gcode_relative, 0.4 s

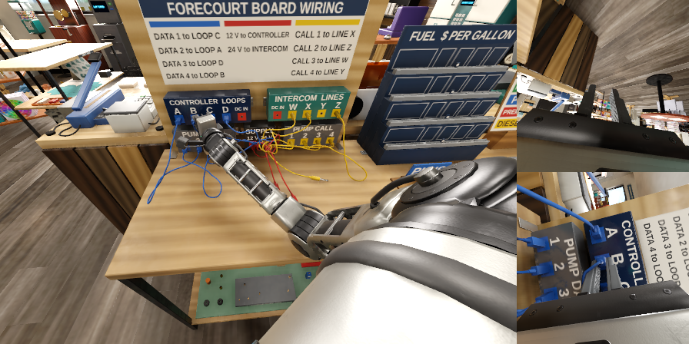R 666 -261 174, 99 -12 0, 0 0 100, 13. L 443 328 243, 65 0 -76, 0 100 0, 27. Base. Head -40 43. Camera 101 -54 472, 56 -47 -68, -64 -77 0

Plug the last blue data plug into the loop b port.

T1 G91 G1 X10.2 Y-5.9 Z0.2 A-0.3 B0.3 C-1.0 S6.5
M100 (base) -0.3 0.1 0.0
